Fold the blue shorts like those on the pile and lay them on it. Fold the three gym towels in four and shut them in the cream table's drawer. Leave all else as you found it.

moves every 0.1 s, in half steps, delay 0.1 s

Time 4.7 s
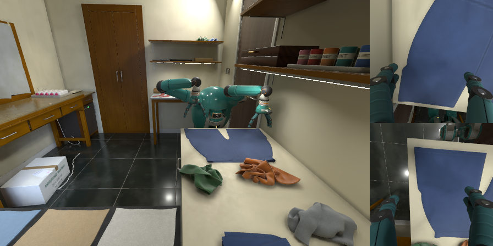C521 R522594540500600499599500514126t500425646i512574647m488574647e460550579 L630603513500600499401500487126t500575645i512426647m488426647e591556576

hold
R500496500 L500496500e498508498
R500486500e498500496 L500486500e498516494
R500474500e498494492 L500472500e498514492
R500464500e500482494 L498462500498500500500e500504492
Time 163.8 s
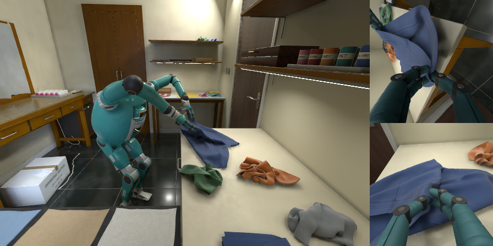C521 R521607509582557501501500400000t500494646i512503647m488506647e439530458 L520619582527564428477577560000t500505646i512490647m488492648e472545681

R478478504509516513500 L514472506514502502500
R473474504512520519500 L516466505517502503500
R472474503510520520500 L516466505519502502500
R474474502510520520500 L516464505519502502500
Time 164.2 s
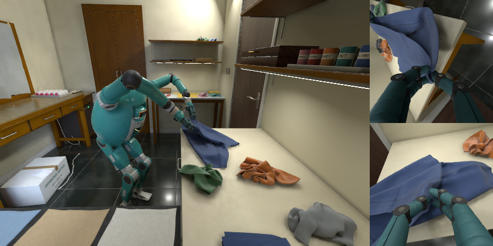C521 R517603510576565497491505401000t500494646i512503647m488506647e437524460 L523614583526570434477571566000t500505646i512490647m488492648e471543680

R474474502512520519500 L516464505517502503500
R473474504512520519500e486464516 L516466505517502503500
R473474504510520520500e486464516 L519464506518500500500
R475474503509520518500e486472512 L518464505518500500500
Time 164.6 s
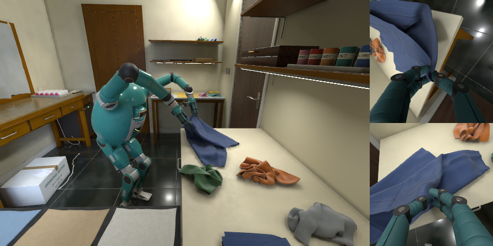C521 R510597510564576492474512404000t500494646i512503647m488506647e434516463 L527606585524580445477560577000t500505646i512490647m488492648e473542679

R472474503510520520500e486478507 L516466505517502503500
R472474503512520519500e485480505 L516466505517502503500
R475472503512520519500 L518464505518502500500
R472476503510520520500 L519466506519502502500
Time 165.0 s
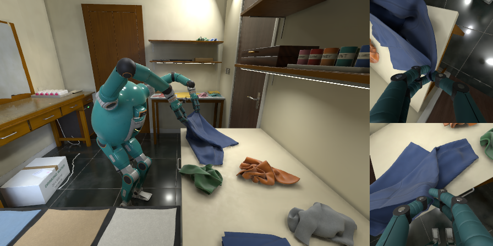C521 R504592511551585490458515411000t500494646i512503647m488506647e430511465 L530598586523587455477549584000t500505646i512490647m488492648e476540675

R474476506509520518500 L520466504517500503500
R478482524510520515500 L527476500517500503500
R481488543509522513500 L538482495514500502500
R483490551509524513500e523498533 L545486491514500502500e532488457
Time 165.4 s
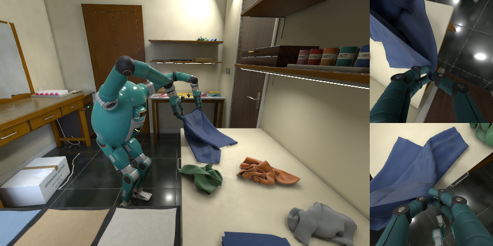C521 R498587515539592489443515419000t500494646i512503647m488506647e429508467 L535592586521592467477538590000t500505646i512490647m488492648e481538670

R484490553509524513500e528506529 L545484491514500502500
R481492552508524512500e526504530 L544484489514500502500
R481492552508524512500 L544486489514500502500
R483492551509524513500 L545486491514500502500
